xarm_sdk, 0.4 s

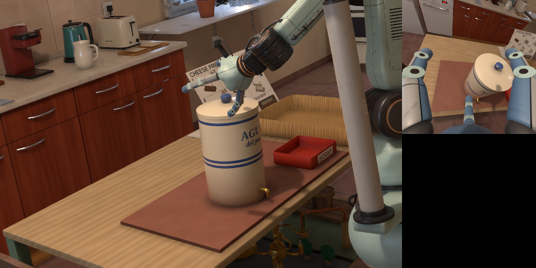R 351 203 398, 88 -9 -46, -21 -95 -22, 142, tips 0 -80 147, 69 40 147, -69 40 147. Base. Camera -758 1313 814, 69 -65 -32, -71 -69 -13
arm.set_servo_cartesian([351.3, 203.3, 398.3, -154.6, -59.2, -34.5])
arm.set_gripper_position(850)
arm.move_thumb(0.0, -80.2, 146.9)
arm.move_index(69.3, 39.9, 147.0)
arm.move_middle(-69.3, 39.9, 147.0)
base.move(0.0, 0.0, 0.0)

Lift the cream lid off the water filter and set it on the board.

arm.set_servo_cartesian([358.3, 187.9, 400.2, -133.8, -39.1, -69.4])
arm.set_gripper_position(661)
arm.move_thumb(0.0, -64.9, 146.9)
arm.move_index(52.3, 30.2, 147.1)
arm.move_middle(-52.3, 30.2, 147.1)
base.move(0.1, 0.0, 0.0)
